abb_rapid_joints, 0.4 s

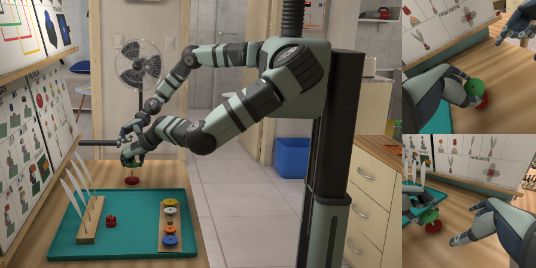R joints 91 22 -14 58 -66 -3 7, 569 -222 903, -15 69 -71, 98 21 -1, 52, tips 13 -5 105, 13 84 105, 5 37 62, -8 34 55. L joints 51 8 105 78 24 55 -59, 544 -106 869, 7 -44 -90, -99 -15 -1, 27, tips 13 -12 105, 13 -66 105, 6 -38 53, -8 -37 46. Torso joints 819. Base. Camera 325 1257 1364, -1 -96 -27, -100 0 4
T_ROB_R: MoveAbsJ [90.9,21.7,-13.7,57.8,-65.7,-2.8,6.8], vmax, fine, tool0;
T_ROB_R: g_MoveTo 52.2;
T_ROB_R: Set_thumb [12.6,-4.5,104.7];
T_ROB_R: Set_index [12.5,83.6,105.2];
T_ROB_R: Set_middle [5.5,36.9,61.9];
T_ROB_R: Set_ring [-8.1,33.8,55.0];
T_ROB_L: MoveAbsJ [50.9,8.0,104.8,77.6,23.6,54.5,-59.0], vmax, fine, tool0;
T_ROB_L: g_MoveTo 27.0;
T_ROB_L: Set_thumb [12.6,-12.2,104.5];
T_ROB_L: Set_index [12.9,-66.1,105.4];
T_ROB_L: Set_middle [5.5,-37.7,53.2];
T_ROB_L: Set_ring [-8.4,-36.5,46.4];
Set_torso [819.1];
Set_base [0.0,0.0,0.0];

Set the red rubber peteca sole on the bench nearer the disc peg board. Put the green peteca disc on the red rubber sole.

T_ROB_R: g_MoveTo 52.4;
T_ROB_R: Set_thumb [12.7,-5.2,104.7];
T_ROB_R: Set_index [12.6,83.6,105.2];
T_ROB_R: Set_middle [5.5,37.0,61.6];
T_ROB_R: Set_ring [-8.1,33.6,54.7];
T_ROB_L: MoveAbsJ [50.7,8.3,101.9,75.7,20.4,52.3,-59.5], vmax, fine, tool0;
T_ROB_L: g_MoveTo 11.9;
T_ROB_L: Set_thumb [13.6,-24.2,103.5];
T_ROB_L: Set_index [13.9,-54.4,103.2];
T_ROB_L: Set_middle [5.5,-37.2,53.4];
T_ROB_L: Set_ring [-8.4,-36.6,46.3];
